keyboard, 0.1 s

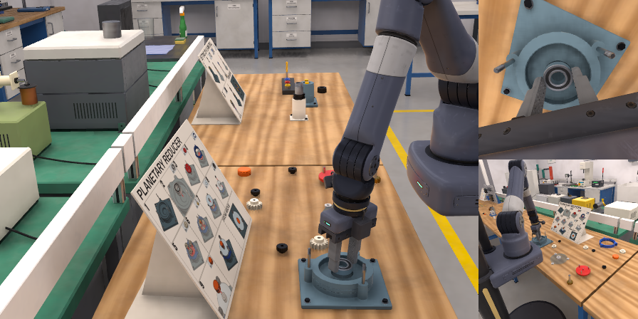R 188 600 983, -6 100 8, 81 0 58, 41. Base. Camera 655, -1 36 93, 100 3 0

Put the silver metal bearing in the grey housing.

> f2 x10
